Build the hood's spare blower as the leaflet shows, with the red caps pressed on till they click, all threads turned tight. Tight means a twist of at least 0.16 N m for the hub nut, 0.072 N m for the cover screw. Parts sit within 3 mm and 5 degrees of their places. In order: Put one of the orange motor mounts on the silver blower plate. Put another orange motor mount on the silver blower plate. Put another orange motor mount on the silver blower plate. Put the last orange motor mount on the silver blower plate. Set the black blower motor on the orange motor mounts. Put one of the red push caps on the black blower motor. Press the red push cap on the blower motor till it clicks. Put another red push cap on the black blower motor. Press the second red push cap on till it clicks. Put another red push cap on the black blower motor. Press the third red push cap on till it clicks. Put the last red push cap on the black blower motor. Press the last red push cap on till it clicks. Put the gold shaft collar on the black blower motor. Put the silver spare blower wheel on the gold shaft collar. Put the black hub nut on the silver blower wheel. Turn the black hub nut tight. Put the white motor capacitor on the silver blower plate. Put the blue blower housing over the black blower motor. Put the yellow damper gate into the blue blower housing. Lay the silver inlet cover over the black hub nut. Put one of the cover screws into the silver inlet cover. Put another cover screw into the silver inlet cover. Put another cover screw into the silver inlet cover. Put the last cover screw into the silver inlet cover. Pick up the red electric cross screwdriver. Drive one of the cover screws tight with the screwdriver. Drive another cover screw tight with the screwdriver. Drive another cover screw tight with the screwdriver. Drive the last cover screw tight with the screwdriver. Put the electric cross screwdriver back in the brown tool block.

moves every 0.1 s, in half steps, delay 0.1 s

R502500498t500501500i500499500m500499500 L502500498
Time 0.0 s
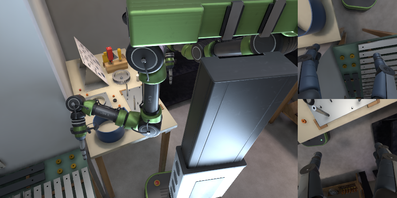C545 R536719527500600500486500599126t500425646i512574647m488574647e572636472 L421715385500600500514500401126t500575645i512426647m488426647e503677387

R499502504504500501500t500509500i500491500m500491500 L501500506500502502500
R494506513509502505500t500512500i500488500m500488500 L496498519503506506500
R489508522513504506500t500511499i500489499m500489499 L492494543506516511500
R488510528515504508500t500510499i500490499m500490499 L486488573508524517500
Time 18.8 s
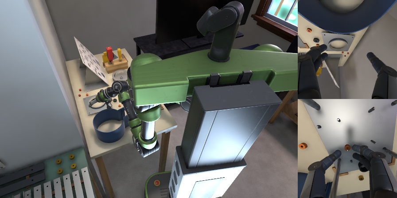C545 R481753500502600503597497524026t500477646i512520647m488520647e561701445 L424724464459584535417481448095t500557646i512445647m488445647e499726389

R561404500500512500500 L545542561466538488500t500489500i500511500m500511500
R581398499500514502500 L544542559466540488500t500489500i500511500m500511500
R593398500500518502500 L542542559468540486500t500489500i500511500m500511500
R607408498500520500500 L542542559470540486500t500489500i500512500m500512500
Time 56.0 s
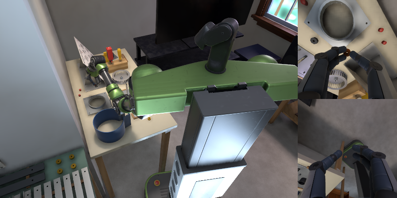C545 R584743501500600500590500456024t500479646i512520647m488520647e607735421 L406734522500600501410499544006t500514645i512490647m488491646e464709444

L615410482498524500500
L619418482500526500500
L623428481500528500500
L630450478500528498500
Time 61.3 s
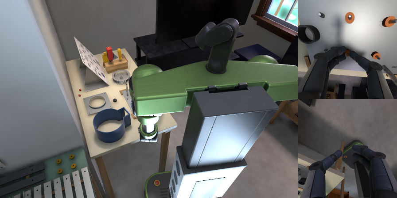C545 R584743501500600500590500456024t500479646i512520647m488520647e607735422 L498761509500600497459503591007t500514645i512488647m488490647e501733413

Lt500504500i500497500m500497500
Lt500505501i500496500m500496500
Lt500509501i500492500m500491500
Lt500510501i500494500
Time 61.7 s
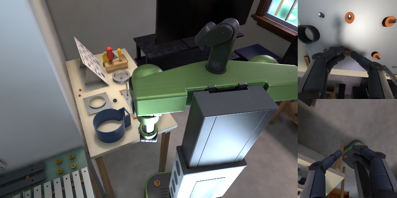C545 R584743501500600500590500456024t500479646i512520647m488520647e607735422 L498761509500600497459503591014t500516645i512484647m488486647e501733413

Lt500509501i500497500m500495500
Lt500507501
hold
hold
hold
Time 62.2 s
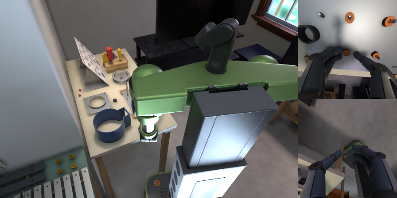C545 R584743501500600500590500456024t500479646i512520647m488520647e607735422 L498761509500600497459503591028t500524645i512480647m488480647e501733413

L500492498
L500478498t500502501
L500460498
L498448498t500496500
L488436500500496502500t500495500
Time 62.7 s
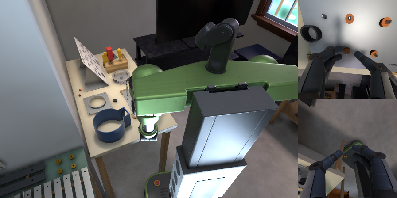C545 R584743501500600500590500456024t500479646i512520647m488520647e607735422 L498757509500600496459503591030t500526646i512480647m488480647e501733414

L472432500500488502500
L444432504500474502500
L418436507502462500500
L398440508502454500500
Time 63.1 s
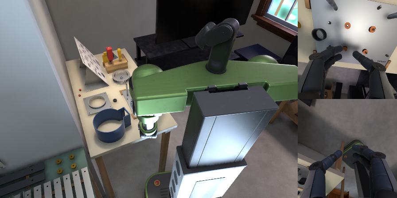C545 R584743501500600500590500456024t500479646i512520647m488520647e607735422 L493747509499600497453502588025t500522646i512480647m488480647e500732418

L390444505502450502500
L387448497502448502500
L389454489500448502500
L392460474502448502500
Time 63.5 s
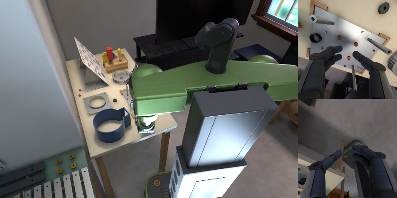C545 R584743501500600500590500456024t500479646i512520647m488520647e607735422 L476738510500600498431502572025t500522646i512480647m488480647e496729425

L394468460500448502500
L395476441502448502500
L397484425502448502500
L401490410502448502500
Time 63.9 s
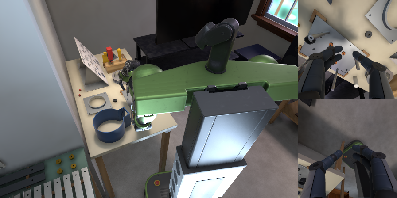C545 R584743501500600500590500456024t500479646i512520647m488520647e607735422 L459732504500600499413501550025t500522646i512480647m488480647e491728428

L404496400500448500500
L408498399500450500500
L416502404500454500500
L433502422500464502500
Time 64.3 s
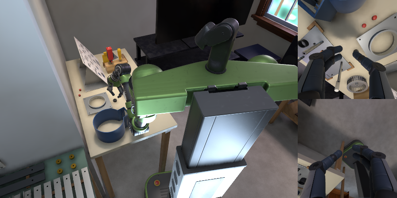C545 R584743501500600500590500456024t500479646i512520647m488520647e607735422 L444731489501600500403501524025t500522646i512480647m488480647e486729422

L452502444500474502500
L473502467
hold
L497500494
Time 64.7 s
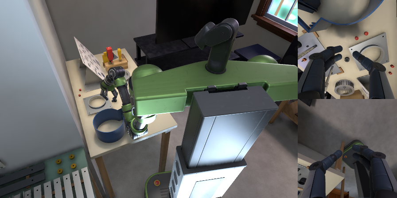C545 R584743501500600500590500456024t500479646i512520647m488520647e607735422 L436732480500600501401500510025t500522646i512480647m488480647e484730418

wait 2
R500498498 L502496498
R500486498e501484504 L502486498e499482504
R502468498e501466504 L502468498e499464504
R502448498e499448506 L500448498e497448506
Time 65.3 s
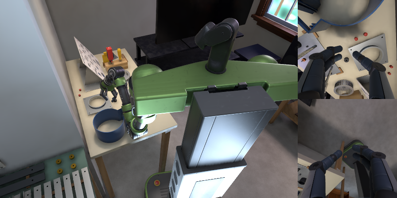C545 R584742501500600500590500456024t500479646i512520647m488520647e607735422 L436731480500600500400500510025t500522646i512480647m488480647e484730418

R502434498e499442510 L500434498e495438511
R502432498e500440512 L500432498e493438511
R500438498e499442508 L502438498e495440509
R500446498e499442506 L502446498e499442506
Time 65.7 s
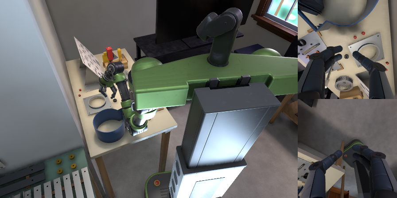C545 R584733501500600500590500456024t500479646i512520647m488520647e607727422 L436722480500600500400500510025t500522646i512480647m488480647e484722419

R500448498e501444504 L502448498500498500500e499442504
R502448498e501444504 L502448498e499442504
R502456498e500444500 L502456498e500444500
R502470500e500456498 L502470498e502456498
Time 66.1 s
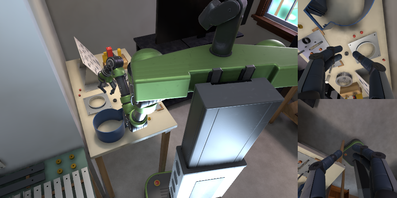C545 R584724501500600500590500456024t500479646i512520647m488520647e607718422 L436713480500600500400500509025t500522646i512480647m488480647e483713419

hold
hold
hold
L500500500
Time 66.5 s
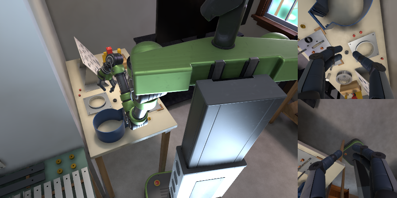C545 R584720501500600500590500456024t500479646i512520647m488520647e607712422 L436709480500600500400500509025t500522646i512480647m488480647e484708418

hold
hold
hold
B500498502
B500493508
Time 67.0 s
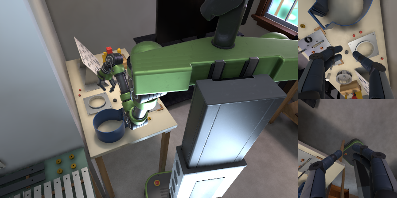C545 R584720501500600500590500456024t500479646i512520647m488520647e607713422 L436709480500600500400500509025t500522646i512480647m488480647e484708418

R502502498 B500486515
B501480522
B501474528
B502468535
